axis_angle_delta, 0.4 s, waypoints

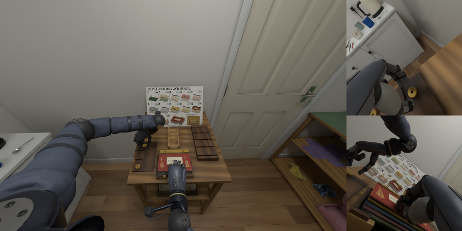R 397 121 78, 68 25 -69, 65 24 73, 0, tips 15 46 121, 23 53 127, 3 50 125, -12 50 121, -28 53 109. L 503 342 50, 0 0 -100, 27 -96 0, 36, tips 15 -21 124, 23 -72 126, 6 -72 125, -10 -40 66, -22 -39 60. Base. Camera 130 27 631, 74 25 -63, 32 -95 0

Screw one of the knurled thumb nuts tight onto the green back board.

right position: 0.1 0.0 -0.4; rotation: -0.65 0.74 -0.18 0.4; thumb: 0.0 -0.1 0.1; index: -0.2 -0.5 -0.2; middle: 0.0 -0.2 -0.1; ring: 0.0 0.1 0.0; little: 0.0 0.0 0.0
left position: 0.1 0.1 -0.4; rotation: -0.30 0.93 -0.21 0.1; thumb: 0.0 0.0 0.0; index: 0.0 0.1 0.0; middle: 0.0 0.0 0.0; ring: 0.0 0.0 0.0; little: 0.0 0.1 0.0
base: 0.0 0.0 0.0
